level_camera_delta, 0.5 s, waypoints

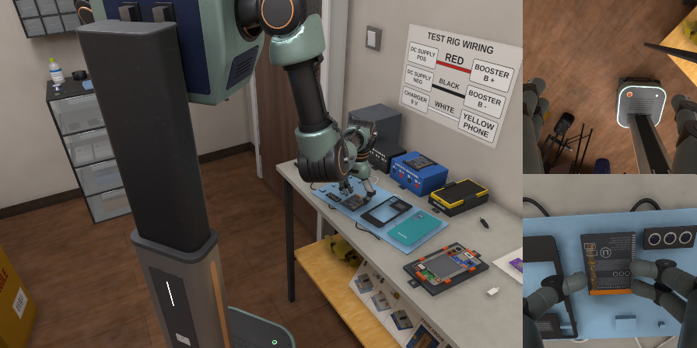R 257 738 994, 0 100 0, -58 0 81, 41, tips 0 -30 133, 12 27 134, -12 28 134. L -236 524 1421, 0 100 0, 89 0 -45, 126, tips 0 75 145, 12 -74 147, -12 -74 147. Base. Camera 775, -3 54 84, 100 6 0

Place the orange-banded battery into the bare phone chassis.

R499502501500500500512t500495499i500507500m500506500 L500500500500500500500 B500500500
